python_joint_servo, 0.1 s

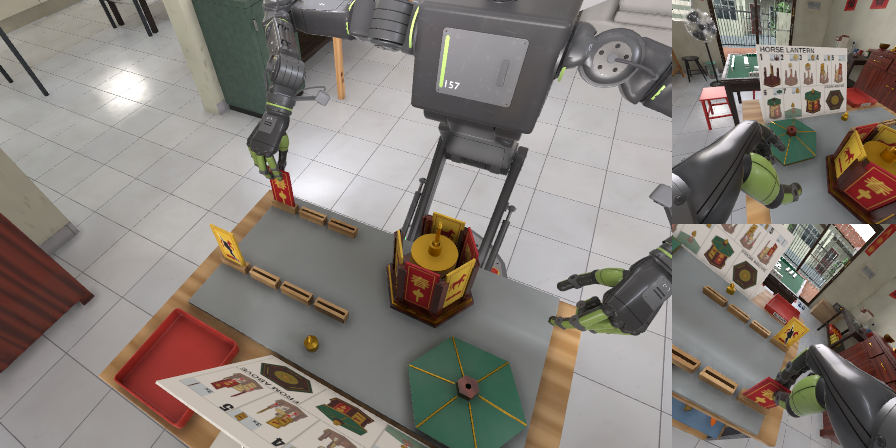R joints 124 96 -129 135 53 -58 50, 389 -345 130, 8 0 -100, 100 0 8, 1, tips 15 36 125, 24 52 126, 7 53 125, -10 40 66, -21 39 59. L joints 26 76 -26 111 95 -46 35, 469 275 164, 0 -65 -76, -100 0 1, 34, tips 15 -13 124, 15 -80 125, 6 -44 74, -10 -40 66, -21 -39 60. Torso joints 408. Base. Camera 876 152 732, -53 -37 -76, -50 86 -8
right.servo_j([2.162, 1.673, -2.254, 2.361, 0.932, -1.017, 0.873])
right.gripper.move(0.001)
right.move_thumb(0.015, 0.036, 0.125)
right.move_index(0.024, 0.052, 0.126)
right.move_middle(0.007, 0.053, 0.125)
right.move_ring(-0.010, 0.040, 0.066)
right.move_little(-0.021, 0.039, 0.059)
left.servo_j([0.462, 1.326, -0.445, 1.935, 1.651, -0.797, 0.609])
left.gripper.move(0.034)
left.move_thumb(0.015, -0.013, 0.124)
left.move_index(0.015, -0.080, 0.125)
left.move_middle(0.006, -0.044, 0.074)
left.move_ring(-0.010, -0.040, 0.066)
left.move_little(-0.021, -0.039, 0.060)
torso.move(0.408)
base.move(0.000, 0.000, 0.000)

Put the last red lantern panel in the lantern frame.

right.servo_j([2.171, 1.672, -2.233, 2.366, 0.958, -1.038, 0.864])
right.gripper.move(0.000)
right.move_thumb(0.016, 0.048, 0.120)
right.move_index(0.022, 0.046, 0.123)
right.move_middle(0.006, 0.049, 0.123)
right.move_ring(-0.010, 0.040, 0.063)
right.move_little(-0.021, 0.039, 0.056)
left.move_index(0.016, -0.080, 0.125)
left.move_middle(0.006, -0.044, 0.075)
